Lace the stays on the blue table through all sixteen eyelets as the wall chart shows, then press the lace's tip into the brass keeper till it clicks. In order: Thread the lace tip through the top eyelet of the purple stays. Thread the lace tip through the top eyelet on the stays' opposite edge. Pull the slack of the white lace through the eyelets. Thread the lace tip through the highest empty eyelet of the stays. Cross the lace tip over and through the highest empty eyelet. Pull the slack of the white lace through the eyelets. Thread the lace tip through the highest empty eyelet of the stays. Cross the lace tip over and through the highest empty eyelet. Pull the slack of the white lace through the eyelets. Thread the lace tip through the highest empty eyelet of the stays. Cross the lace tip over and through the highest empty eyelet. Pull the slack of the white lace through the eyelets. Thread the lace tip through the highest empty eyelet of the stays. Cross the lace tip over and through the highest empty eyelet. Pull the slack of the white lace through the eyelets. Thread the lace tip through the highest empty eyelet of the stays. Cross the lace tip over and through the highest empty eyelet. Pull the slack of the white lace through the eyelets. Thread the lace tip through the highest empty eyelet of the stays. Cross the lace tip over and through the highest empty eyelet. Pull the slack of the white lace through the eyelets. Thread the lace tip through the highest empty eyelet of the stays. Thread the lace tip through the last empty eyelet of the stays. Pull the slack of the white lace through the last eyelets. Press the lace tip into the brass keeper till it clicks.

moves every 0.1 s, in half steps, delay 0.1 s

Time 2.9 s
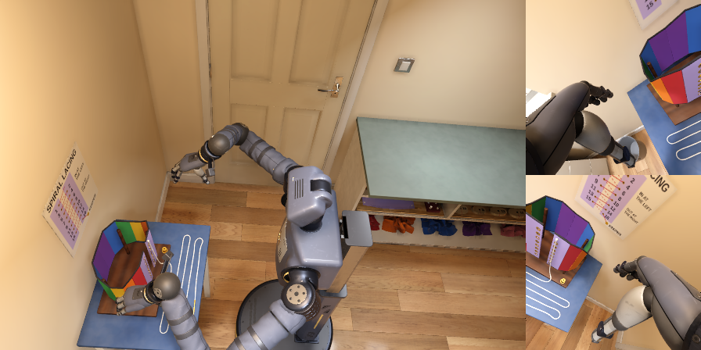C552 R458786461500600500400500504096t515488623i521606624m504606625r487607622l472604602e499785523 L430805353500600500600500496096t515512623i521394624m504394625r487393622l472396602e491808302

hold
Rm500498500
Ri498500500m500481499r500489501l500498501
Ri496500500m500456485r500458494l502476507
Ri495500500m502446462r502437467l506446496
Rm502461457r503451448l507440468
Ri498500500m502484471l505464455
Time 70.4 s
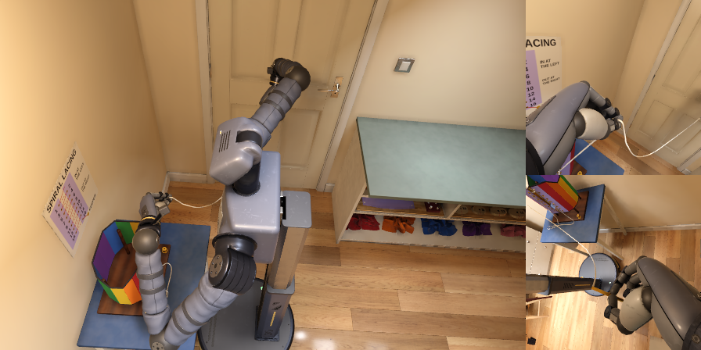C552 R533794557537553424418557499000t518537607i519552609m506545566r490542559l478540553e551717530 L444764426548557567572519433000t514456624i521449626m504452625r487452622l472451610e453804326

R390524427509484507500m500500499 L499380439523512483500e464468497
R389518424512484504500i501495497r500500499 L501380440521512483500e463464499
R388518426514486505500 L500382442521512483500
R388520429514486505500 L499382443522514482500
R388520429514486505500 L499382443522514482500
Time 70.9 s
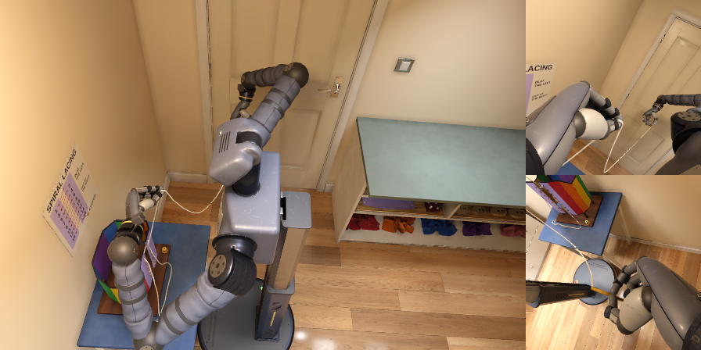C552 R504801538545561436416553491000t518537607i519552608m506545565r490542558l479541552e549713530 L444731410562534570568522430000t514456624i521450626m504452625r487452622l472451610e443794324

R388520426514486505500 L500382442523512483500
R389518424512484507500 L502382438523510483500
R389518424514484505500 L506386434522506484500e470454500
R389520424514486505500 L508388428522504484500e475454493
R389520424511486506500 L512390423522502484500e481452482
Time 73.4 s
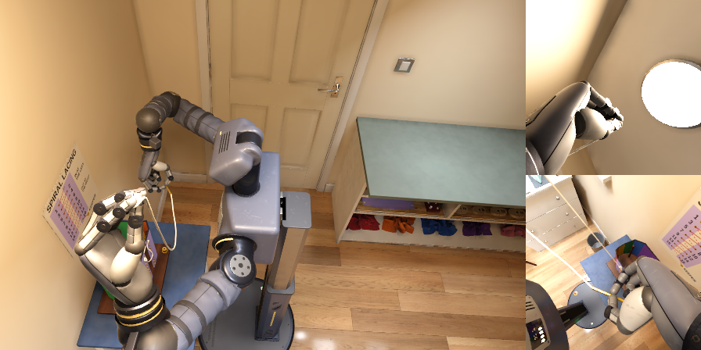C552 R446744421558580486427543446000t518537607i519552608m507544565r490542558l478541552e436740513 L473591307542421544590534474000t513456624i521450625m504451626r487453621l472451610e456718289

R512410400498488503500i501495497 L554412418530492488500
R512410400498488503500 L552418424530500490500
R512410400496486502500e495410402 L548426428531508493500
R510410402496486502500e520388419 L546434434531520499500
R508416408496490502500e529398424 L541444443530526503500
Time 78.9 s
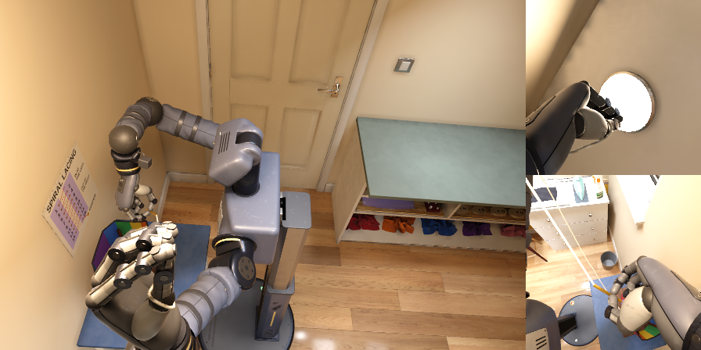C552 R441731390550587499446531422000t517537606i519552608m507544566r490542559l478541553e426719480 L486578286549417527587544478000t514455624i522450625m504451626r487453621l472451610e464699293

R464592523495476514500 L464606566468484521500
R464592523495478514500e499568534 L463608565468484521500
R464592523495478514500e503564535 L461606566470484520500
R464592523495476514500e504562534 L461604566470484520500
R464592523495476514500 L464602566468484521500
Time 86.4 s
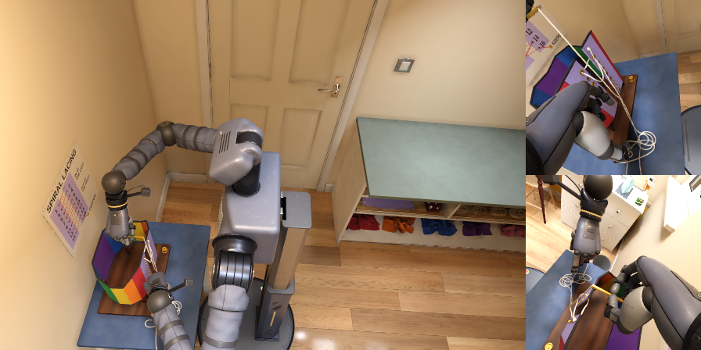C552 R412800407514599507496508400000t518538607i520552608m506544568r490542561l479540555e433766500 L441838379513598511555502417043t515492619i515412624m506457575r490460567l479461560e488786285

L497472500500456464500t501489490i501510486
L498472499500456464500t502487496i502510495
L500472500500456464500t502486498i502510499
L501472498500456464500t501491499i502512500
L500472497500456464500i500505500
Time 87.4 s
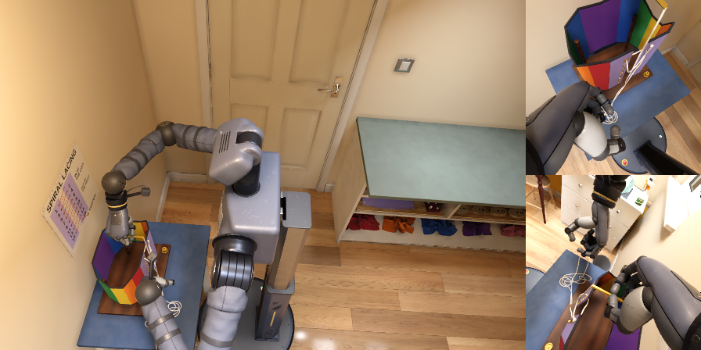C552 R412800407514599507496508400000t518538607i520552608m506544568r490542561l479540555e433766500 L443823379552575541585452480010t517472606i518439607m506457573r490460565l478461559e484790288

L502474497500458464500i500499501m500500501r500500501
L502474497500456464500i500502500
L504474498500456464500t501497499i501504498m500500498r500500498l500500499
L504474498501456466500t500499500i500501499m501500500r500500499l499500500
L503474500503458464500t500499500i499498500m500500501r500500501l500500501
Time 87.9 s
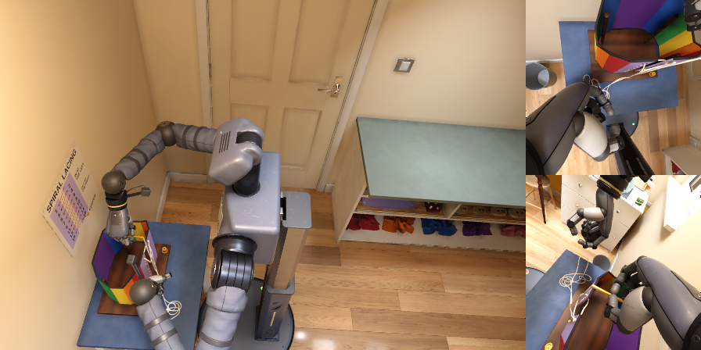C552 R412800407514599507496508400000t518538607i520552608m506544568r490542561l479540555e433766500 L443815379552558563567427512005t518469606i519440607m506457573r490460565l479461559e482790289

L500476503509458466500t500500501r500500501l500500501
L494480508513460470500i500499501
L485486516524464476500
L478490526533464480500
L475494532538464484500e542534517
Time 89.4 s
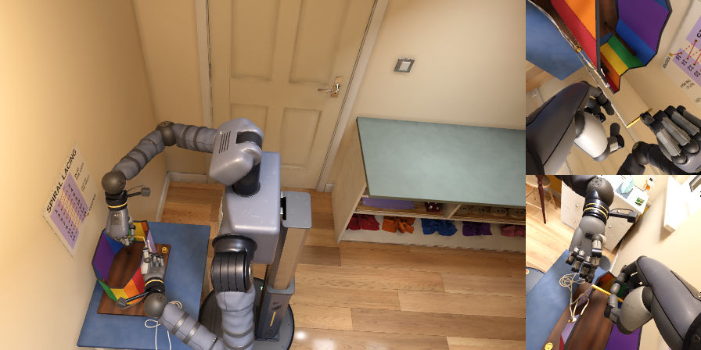C552 R412800407514599507496508400000t518538607i520552608m506544568r490542561l479540555e433766500 L424803402475459588516409462006t518468607i518438608m506457574r490460566l478461560e509813312

L495498509510492497500
hold
hold
hold
hold
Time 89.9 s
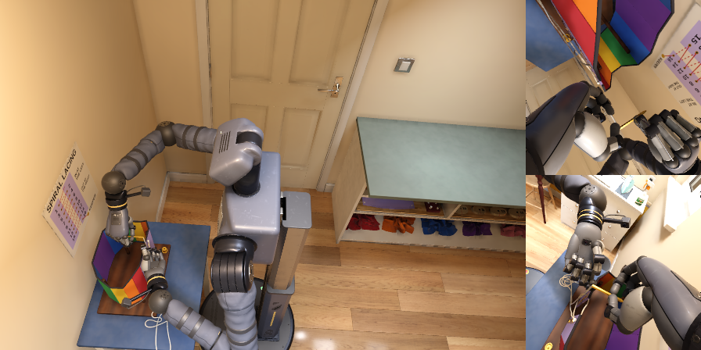C552 R412800407514599507496508400000t518538607i520552608m506544568r490542561l479540555e433766500 L422802404469453583517411457006t518468607i518438608m506457574r490460566l478461560e512816318

hold
L503500502
hold
hold
hold
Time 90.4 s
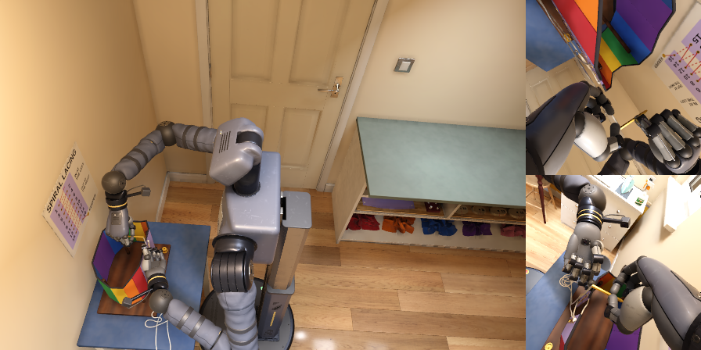C552 R412800407514599507496508400000t518538607i520552608m506544568r490542561l479540555e433766500 L422802404469454583517411457006t518468607i518438608m506457574r490460566l478461560e513815318

hold
Re504518495
Re508540486
R501500498e512554479
Re514556475
Re515554471
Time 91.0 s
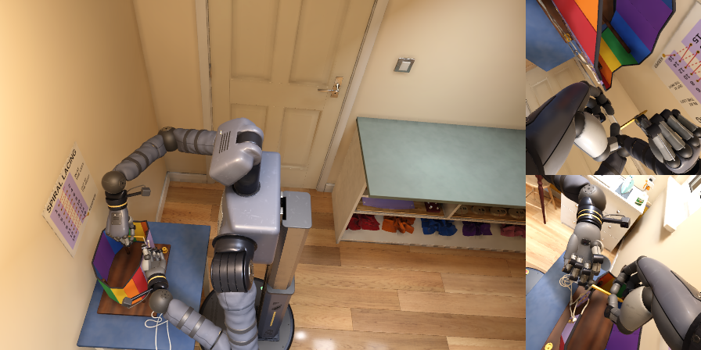C552 R412800407514599507496508400000t518538607i520552608m506544568r490542561l479540555e434773498 L422802404469454583517411457006t518468607i518438608m506457574r490460566l478461560e513816318

Re510538477
hold
L500500500
hold
hold
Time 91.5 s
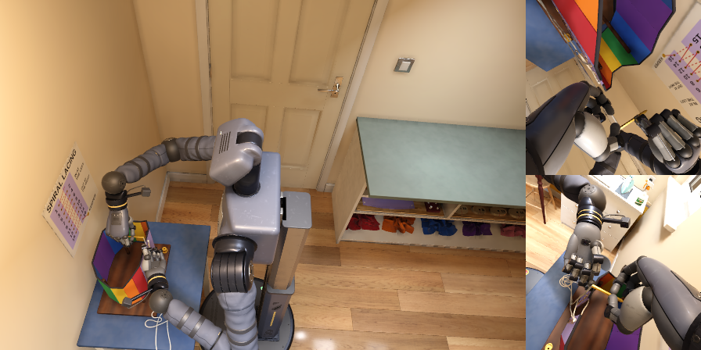C552 R412800407514599507496508400000t518538607i520552608m506544568r490542561l479540555e437780493 L422802404469454583517411457006t518468607i518438608m506457574r490460566l478461560e513816318

L498492509499500484500
L498482516498498470500
L495480519498498470500
L494486518499500479500
L494488518501500488500
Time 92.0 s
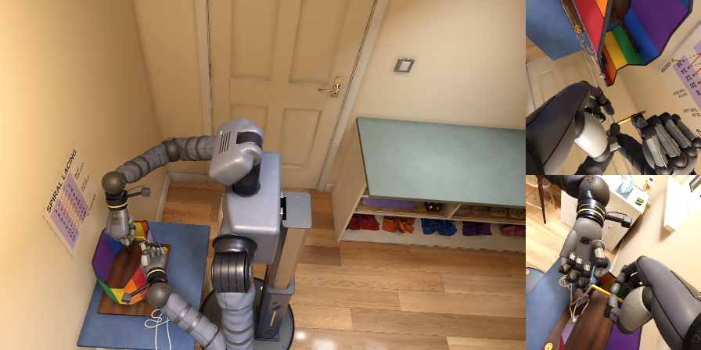C552 R413800407514599507496508400000t518538607i520552608m506544568r490542561l479540555e436780493 L421800407461461583501409458006t518468607i518438608m506457574r490460566l478461560e508816318

L495490514
L497494508
hold
hold
Lt500496500i500504500
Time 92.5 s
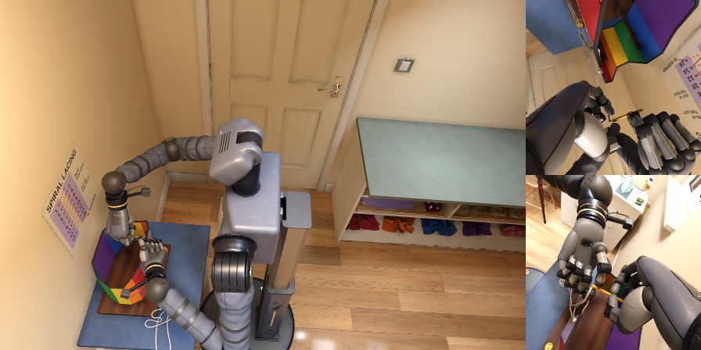C552 R413800407514599507496508400000t518538607i520552608m506544568r490542561l479540555e436780493 L420798410460461583498410457006t518468607i518438608m506457574r490460566l478461560e505818321

Lt500495500i500505500
Li501505500
Li501505500
Lt500499500i501505500
Lt500498500i500505500
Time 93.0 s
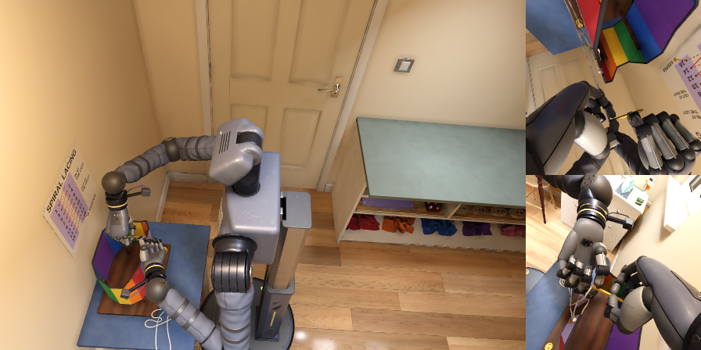C552 R412800407514599507496508400000t518538607i520552608m506544568r490542561l479540555e436780493 L420798410460461583498410457000t518464607i519445608m506457574r490460566l478461560e505818321

Lt500497500i500505499
Lt500500499i500502499
Lt500497498i501504498m500500498r500500498l501499498
Lm500500497r500500497l501500497
Li501504497m500500497r500500497l501500497
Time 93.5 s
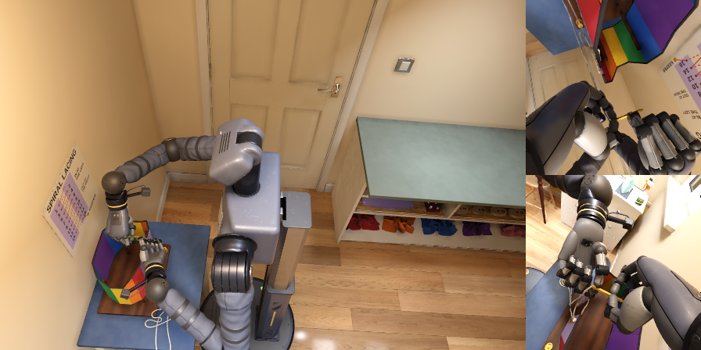C552 R412800407514599507496508400000t518537607i520552608m506544568r490542561l479540555e436780493 L420798410460461583498410457000t518463606i519448608m506457573r490460565l479461559e505818321

Lm500500497r500500497l500500497
Lm500500497r500500497
Lm500500497l500499498
Li500503498r500499498
Lm500499499
Lr500499500
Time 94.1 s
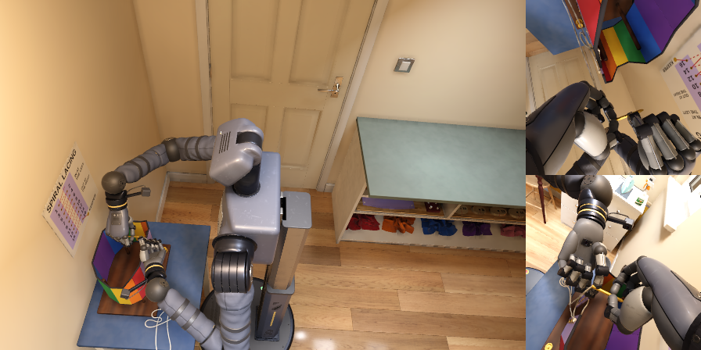C552 R412800407514599507496508400000t518537607i520552608m506544568r490542561l479540555e436780493 L420798410460461583498410457000t518463606i519448608m506457568r490460560l479460555e505818321

L500500500
hold
hold
hold
hold
Rt500501499i500499499
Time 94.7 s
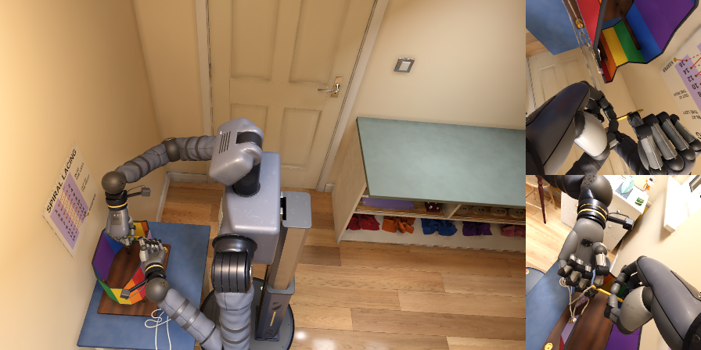C552 R412800407514599507496508400000t518537607i520552608m506544568r490542561l479540555e436780493 L420798410460461583498410457000t517463606i519448608m506456567r490459560l479460554e505818321

Rt500499500i500501500
Rt500498500i500502500
Rt500496500i500503500
Rt500495500i500504500
Rt500495501i499509500m500500502r500500502l500500502
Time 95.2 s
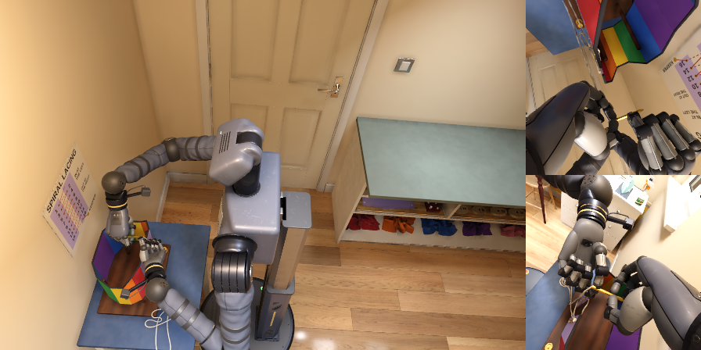C552 R412800407514599507496508400000t518535606i520554608m506544568r490542561l479540555e436780493 L420798410460461583498410457000t517462606i519448608m506456567r490459560l479460554e505818321

Rt500498500i499507500m500500504r500499503l500499502
Ri499504500m500500505r500498503l500499503
Ri499501500r500499503l500500502
Rl500500502
R500494500m500500501 L501500498
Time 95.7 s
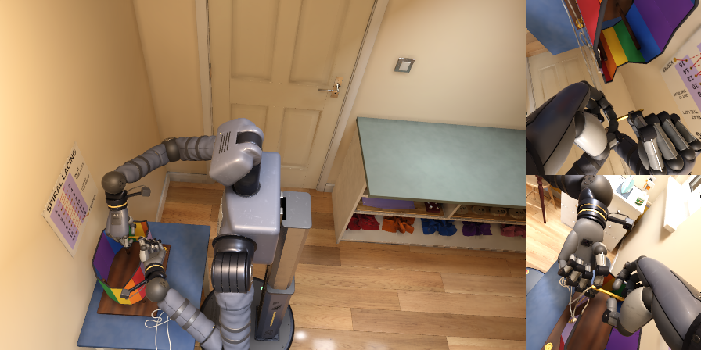C552 R412800407514599507496508400006t518532606i518562608m506544573r490540564l479539558e436780493 L420798410460461583498410457000t517462606i519448608m506456567r490459560l479460554e505818321

R500488500r500500501l500500501 L504502498497500500500
R498484499m500500501 L514506495495502504500
R498484499 L529512492491504508500
R500486500 L543524487486506512500
R502490501499500502500 L553536483483506515500
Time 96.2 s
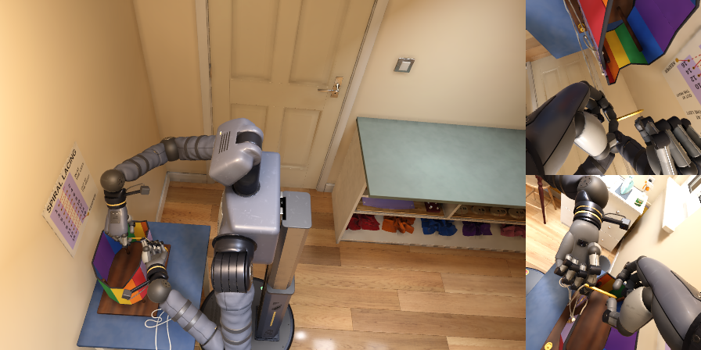C552 R412797407514599507496508400006t518532606i518562608m506544574r490540566l478539559e436779493 L423800409462464585500408461000t517462606i519448608m506456567r490459560l479460554e508817318

R502502504496498505500 L549556485485506513500
R504514508495498506500 L537576491488504509500
R504526508494498511500 L521594496494502505500
R502532507496500515500 L508602499
R503536502498500516500 L501596498
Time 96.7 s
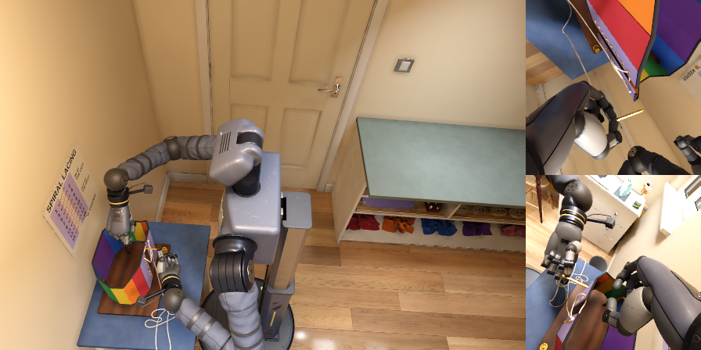C552 R413799408509599504497505400006t518532606i518562608m506544574r490540566l478539559e438781496 L434817406469470590508405471000t517462606i519448608m506456567r490459560l479460554e519811312

R506536499501500516500 L497578498
R507536498501498516500 L496560499
R507536498501498516500 L494544501
R503526500499500512500 L494526501
hold
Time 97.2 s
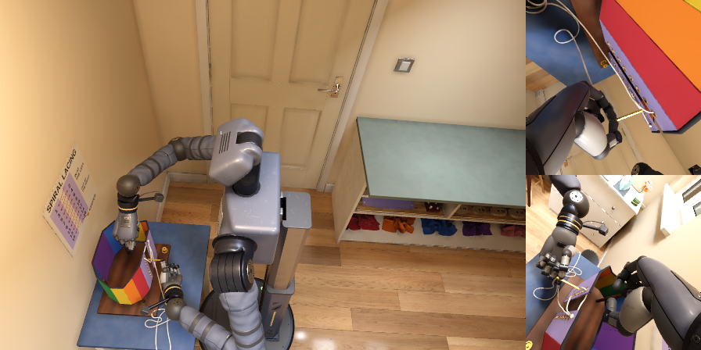C552 R413809408495600504497504400006t518532606i518562608m506544574r490540566l478539559e443786499 L433836406469470590509405471000t517462606i519448608m506456567r490459560l479460554e520813316

hold
hold
hold
hold
hold
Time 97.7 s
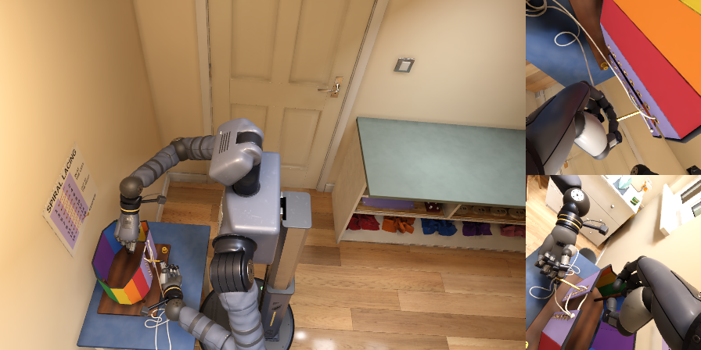C552 R413810408492600503496503400006t518532606i518562608m506544574r490540566l478539559e443787500 L433837406469470590508405471000t517462606i519448608m506456567r490459560l479460554e519813316

hold
hold
R488518493502500484500 L499502494500502497500
R476538489503502467500 L497502490499502494500
R468546485503502460500
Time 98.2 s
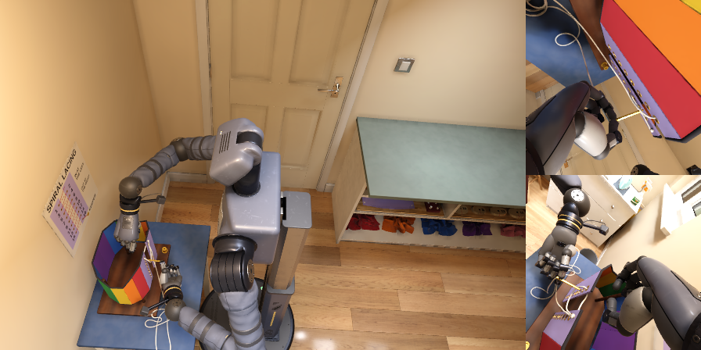C552 R413811408496600504497504400006t518532606i518562608m506544574r490540566l478539559e443787498 L433837406469471590508404472000t517462606i519448608m506456567r490459560l479460554e519813316

R468546485503502460500 L494502498
R470546487504504462500 L494500501
R476548489503504464500 L492498501
R487548490502502474500 L489498501
R497548490503500482500 L484498501
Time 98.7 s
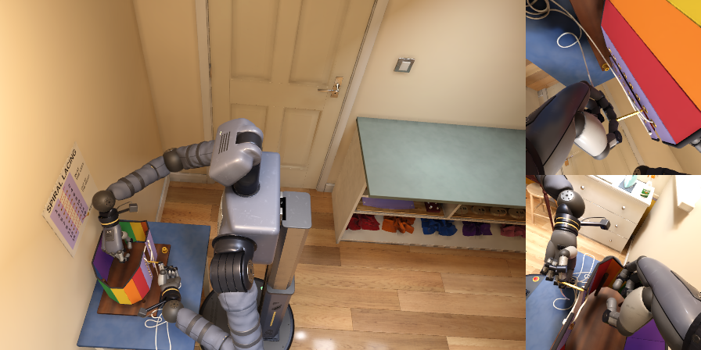C552 R406824404533594506496508400006t518532606i518562608m506544574r490540566l478539559e439788485 L432838405469471591506404472000t517462606i519448608m506456567r490459560l479460554e518813315

R508542493502500491500 L482498501
R516534495502500497500 L479496501
R525526497 L476496502
R530518498502500504500 L473498502
R528514499 L473498499
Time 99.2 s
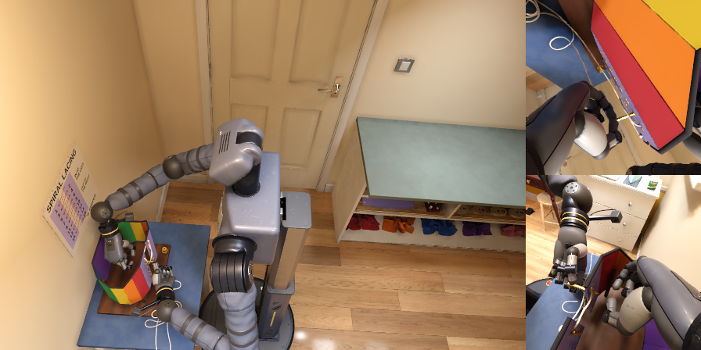C552 R409834403541591509497511401006t518532606i518562608m506544574r490540566l478539559e440792481 L426837405469471591506404472000t517462606i519448608m506456567r490459560l479460554e513815316

R523514500 L477498500
R517514501 L486498499
R513514503t500504500i501496500
R509508502t500505500i501495500
Ri501495500
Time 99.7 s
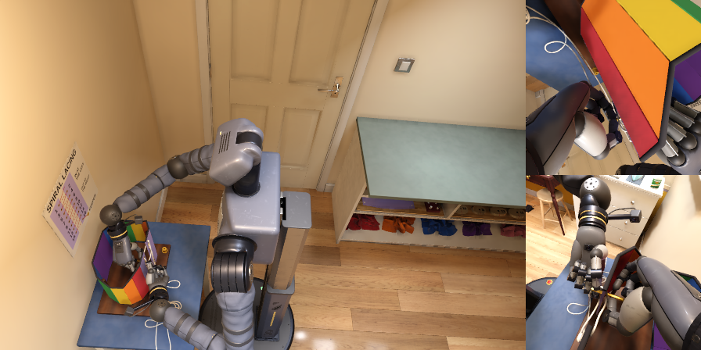C552 R415838403539591509497511401005t518532606i518561608m506544574r490540566l478539559e443795484 L421837405469471591506404472000t517462606i519448608m506456567r490459560l479460554e509816317

R500500500i500495500
Ri500495500
Rt499501500i500495500
Rt500502500i501495499
Rt500500499i500498498
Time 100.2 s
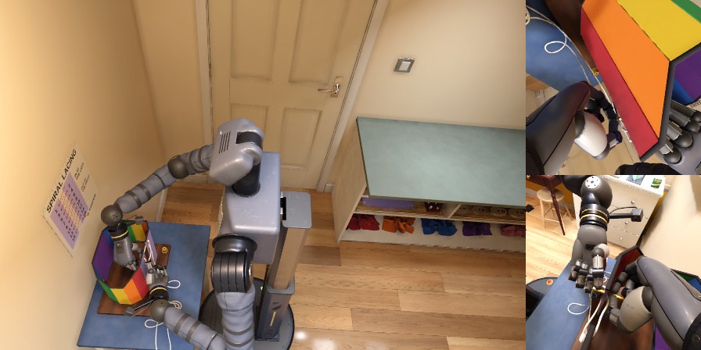C552 R415838403539591509497511401000t518537607i519554609m506544574r490540566l478539559e443795484 L421837405469471591506404472000t517462606i519448608m506456567r490459560l479460554e509816317

R500500500t501502497i501497497m500500498r500500498l501500498
Rm500500497r500500497
Rt500504499i500497499m500500497l501500497
Rm500500497r500500497
Rt500503499i500497499m500500497r500500497l500500498
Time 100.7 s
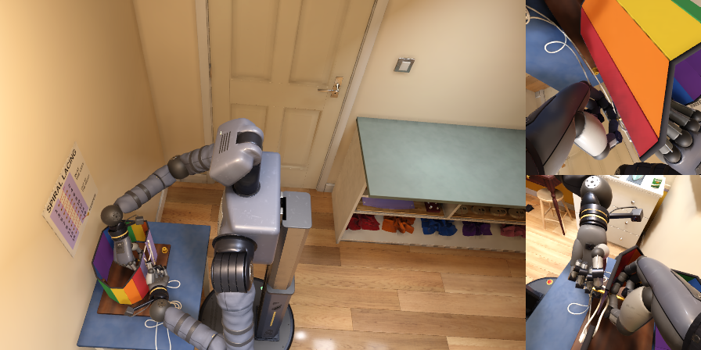C552 R415838403539591509497511401000t518537605i519552607m506544571r490540563l479539557e443795484 L421836405469471591506404472000t517462606i519448608m506456567r490459560l479460554e509816317

Rm500500497r500500497l500500498
Rm500500497l500501498
Lm500500501
Rm500500498r499501499l500501499 Lt500500499i500500499m500500502r500500502l500500502
Lt500503501i499494500m500501504r499500503l500500503
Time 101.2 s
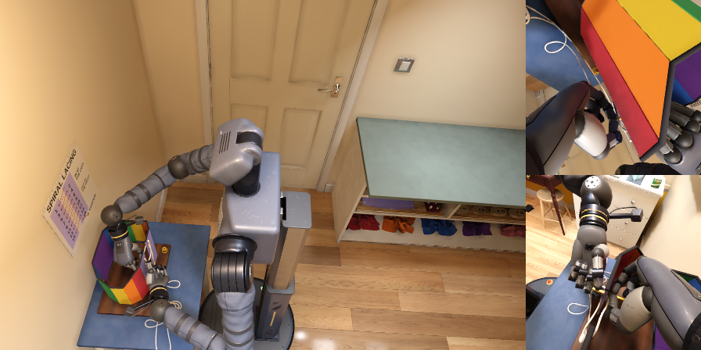C552 R415838403539591509497511401000t518537606i519552608m506544567r490540560l479540554e443795484 L421836405469471591506404472000t517462606i519448608m506456568r490459560l479460554e509816317

Lt500505500i499491500m500500505r499500504l500500503
Rt500503499r500501499 Lt500505501i499492500m500501504r500500502
Lt500503500m500500502r500500502l500500501
Lm500500501l500501501
hold
